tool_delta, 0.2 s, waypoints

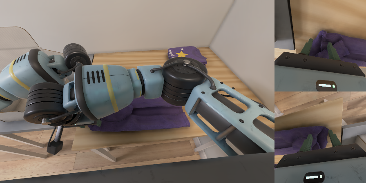R -181 406 157, 6 99 16, -99 7 -8, 55. L -174 407 277, 7 100 -6, 99 -6 10, 50. Base. Head -5 52. Camera 460, 0 79 62, 100 0 0

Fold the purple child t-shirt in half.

R504504524500500500500 L501498523500500501500 B500501500 E500499
